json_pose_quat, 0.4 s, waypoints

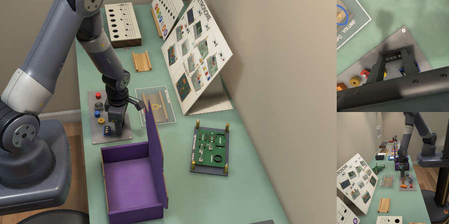R 345 219 21, 0 0 -100, -34 -94 0, 36. Base. Camera 290 -728 1054, 16 68 -71, 98 -21 3
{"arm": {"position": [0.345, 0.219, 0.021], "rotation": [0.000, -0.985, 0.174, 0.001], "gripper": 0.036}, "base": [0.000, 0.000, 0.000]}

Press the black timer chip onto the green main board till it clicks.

{"arm": {"position": [0.346, 0.219, 0.024], "rotation": [0.000, -0.987, 0.161, 0.001], "gripper": 0.000}}
